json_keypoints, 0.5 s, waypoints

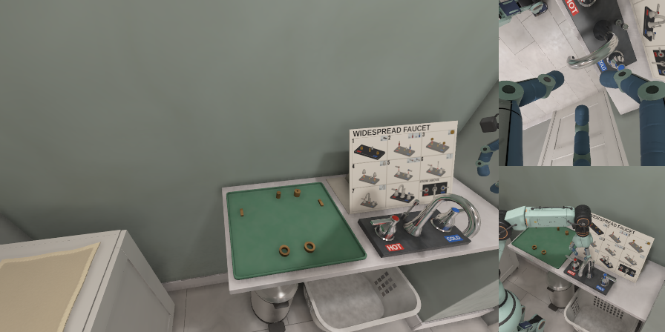R 292 -385 304, 0 0 -100, 50 -87 0, 46, tips 0 -31 147, 27 15 147, -27 16 147. Base. Camera 59 196 604, 77 -12 -63, -16 -99 0
{"arm": {"points": [291.8, -385.6, 424.3, 275.1, -356.4, 304.4, 308.0, -414.0, 304.1], "thumb": [0.0, -31.0, 146.9], "index": [27.1, 15.5, 146.7], "middle": [-27.1, 15.8, 146.9]}, "base": [0.0, 0.0, 0.000]}

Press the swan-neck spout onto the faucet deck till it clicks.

{"done": true}
